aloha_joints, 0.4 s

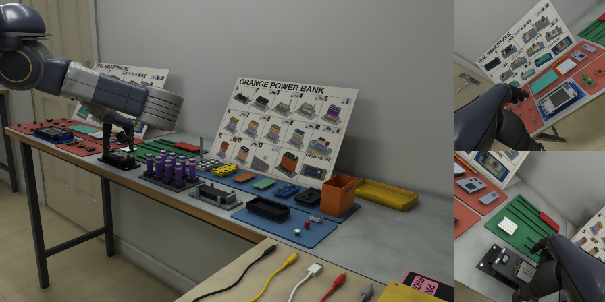R joints 41 71 -102 131 30 -94 88, 374 -97 50, 0 0 -100, 100 0 0, 51, tips 15 3 127, 15 94 125, 6 44 75, -10 40 66, -21 39 59. L joints -76 -67 146 125 93 -112 8, 268 393 236, 0 0 -100, -100 0 0, 96, tips 15 12 123, 21 -106 124, 4 -106 125, -13 -107 122, -28 -104 102. Torso joints 525. Base. Camera -256 -1059 385, 74 61 -29, 64 -76 3
[-1.319, -1.162, 2.548, 2.182, 1.619, -1.955, 0.147, 1.00, 0.015, 0.012, 0.123, 0.021, -0.106, 0.124, 0.004, -0.106, 0.125, -0.013, -0.107, 0.122, -0.028, -0.104, 0.102, 0.712, 1.236, -1.780, 2.279, 0.532, -1.636, 1.544, 0.53, 0.015, 0.003, 0.127, 0.015, 0.094, 0.125, 0.006, 0.044, 0.075, -0.010, 0.040, 0.066, -0.021, 0.039, 0.059, 0.525, 0.000, 0.000, 0.000]

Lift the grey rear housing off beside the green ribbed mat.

[-1.319, -1.162, 2.548, 2.182, 1.619, -1.955, 0.147, 1.00, 0.015, 0.012, 0.123, 0.021, -0.106, 0.124, 0.004, -0.106, 0.125, -0.013, -0.107, 0.122, -0.028, -0.104, 0.102, 0.718, 1.225, -1.806, 2.271, 0.507, -1.620, 1.548, 0.42, 0.015, 0.009, 0.124, 0.015, 0.082, 0.125, 0.006, 0.044, 0.075, -0.010, 0.040, 0.066, -0.021, 0.039, 0.060, 0.525, 0.000, 0.000, 0.000]
